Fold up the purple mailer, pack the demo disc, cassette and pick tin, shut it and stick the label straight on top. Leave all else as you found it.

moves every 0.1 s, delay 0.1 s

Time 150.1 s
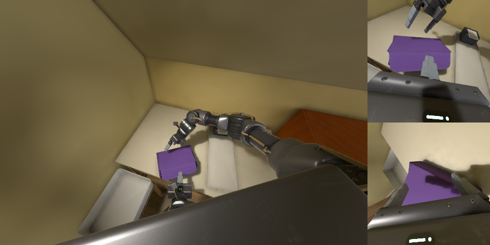C553 R478693346452586484559545566110e559609327 L494680298500546589600499500000e442649206

R499500500 L499500500
hold
R500503499 L501503498
R501510496 L503512491
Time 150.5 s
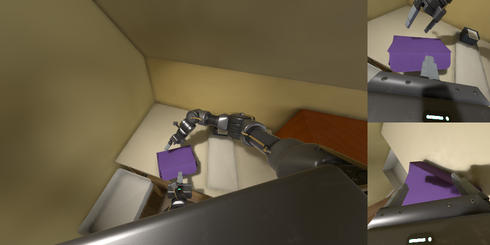C553 R478693346452586484559545566110e559609327 L494680298500546589600499500000e442649206

R501517492 L506522484
R502519489 L505532484500499500500
R502516490 L503535492
R502510494 L499534500
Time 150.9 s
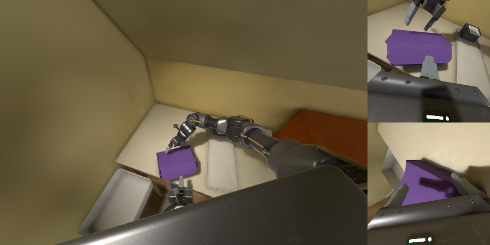C553 R479699343452586484559545566110e559613324 L496689294499546589600499501000e444648204

L498529507
R500502499500499500500 L496517512
L495507516
L495500518e495502515
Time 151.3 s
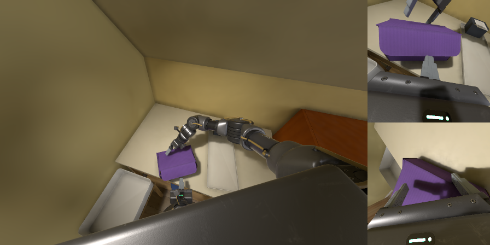C553 R479700342452586484559545567110e559613324 L495698296499546589600499501000e445649207

L495498518
L495498518
L495498517
L495498517
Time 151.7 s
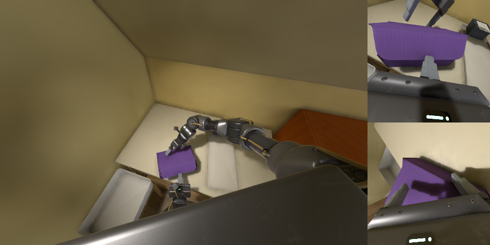C553 R479700342452586484559545567110e559613324 L493698303499546589600499501000e443649212

R499501500 L495499517
L495500517
L495500517
R500500499 L496499512
